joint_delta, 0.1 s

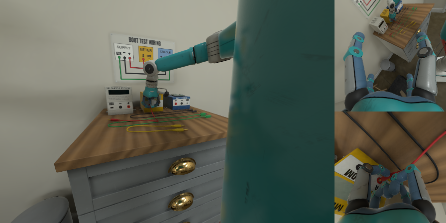R joints 76 84 -81 83 85 -67 -34, 532 -551 34, 25 -20 -95, 61 79 0, 4, tips 0 -9 111, 8 0 74, 0 8 111, -4 0 74. L joints 87 58 -15 106 -68 86 -65, 384 127 428, 26 -79 -55, -87 -45 23, 126, tips 0 73 123, 73 0 123, 0 -73 123, -73 0 123. Torso joints 407. Base. Head -58 13. Camera 126 -79 157, 52 -83 -23, -85 -53 0

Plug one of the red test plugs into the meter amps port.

R500499500498500500499496t500512489i566500548m500481483r510500496 B500500500 E500500
